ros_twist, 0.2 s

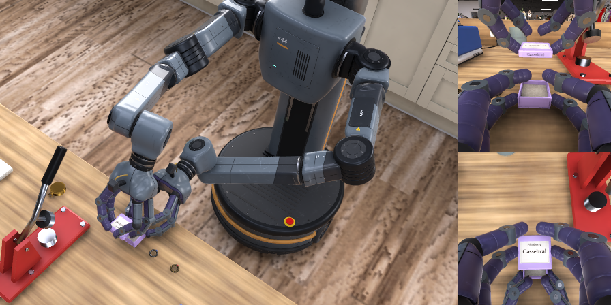R 928 -18 104, 55 0 -83, 0 -100 0, 10, tips 22 -18 171, 22 12 169, -22 33 176, -22 -35 176. L 854 -17 37, 100 1 -10, 1 -100 0, 15, tips 22 20 172, 22 -14 171, -22 -34 175, -22 34 176. Camera 1362 529 1228, -55 -32 -77, -58 81 7

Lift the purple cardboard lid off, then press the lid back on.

right_twist: {linear: {x: 0.000, y: 0.000, z: 0.000}, angular: {x: 0.00, y: 0.00, z: 0.00}}
right_gripper: {position: 0.010}
right_thumb: {thumb_x: 0.000, thumb_y: 0.000, thumb_z: 0.000}
right_index: {index_x: 0.000, index_y: 0.000, index_z: 0.000}
right_middle: {middle_x: 0.000, middle_y: 0.000, middle_z: 0.000}
right_ring: {ring_x: 0.000, ring_y: 0.000, ring_z: 0.000}
left_twist: {linear: {x: 0.000, y: 0.000, z: 0.000}, angular: {x: 0.00, y: 0.00, z: 0.00}}
left_gripper: {position: 0.014}
left_thumb: {thumb_x: 0.000, thumb_y: 0.000, thumb_z: 0.000}
left_index: {index_x: 0.000, index_y: 0.000, index_z: 0.000}
left_middle: {middle_x: 0.000, middle_y: 0.000, middle_z: 0.000}
left_ring: {ring_x: 0.000, ring_y: 0.000, ring_z: 0.000}
